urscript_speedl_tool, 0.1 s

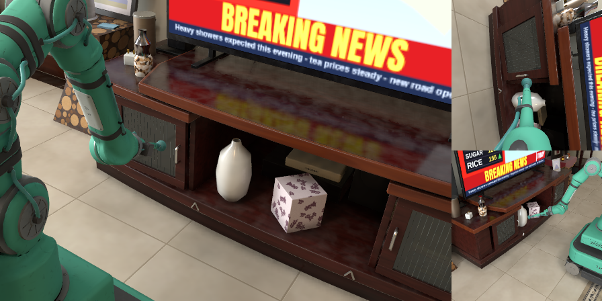R -148 687 1165, 26 47 84, 22 -88 43, 40. Camera 925, 3 51 86, 100 -6 0

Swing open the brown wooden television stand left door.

speedl(in_tool([0.006, 0.029, 0.085, -0.57, -0.13, 0.41]), a=5)
rq_move(0)
